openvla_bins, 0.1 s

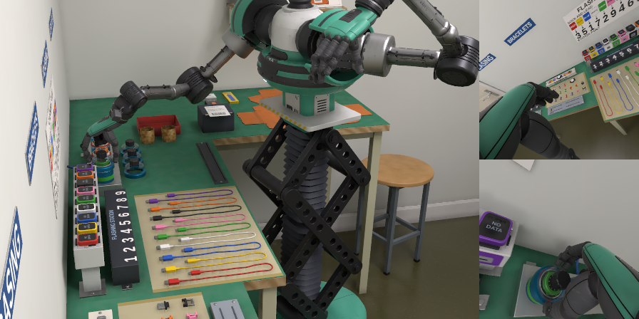R -403 -4 1857, 0 91 41, -99 -6 13, 61, tips 14 8 124, 24 84 126, 6 84 126, -10 42 59, -21 39 54. L 204 -183 1329, 0 92 40, 88 -19 44, 96, tips 15 12 123, 21 -106 124, 4 -106 125, -13 -107 122, -28 -104 102. Base. Camera 1634, 0 -92 -39

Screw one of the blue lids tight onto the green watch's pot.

128 128 128 128 90 111 159 128 128 128 128 128 128 128 128 128 128 128 129 128 128 130 128 128 128 128 128 128 255 128 128 128 128 128 128 128 128 128 128 128 128 128 128 128 128 128 128
